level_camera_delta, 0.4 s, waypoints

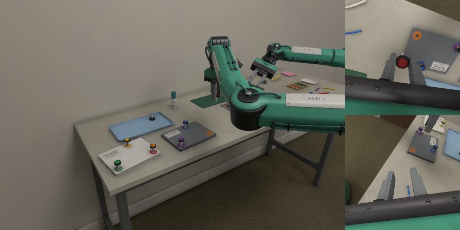R 368 401 1083, -59 52 -62, -81 -34 48, 30. L 177 413 975, 1 100 0, -77 1 -63, 24. Camera 590, -1 46 89, 100 3 0

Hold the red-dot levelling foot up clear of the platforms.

R453526512459533515500 L529493545501594501495
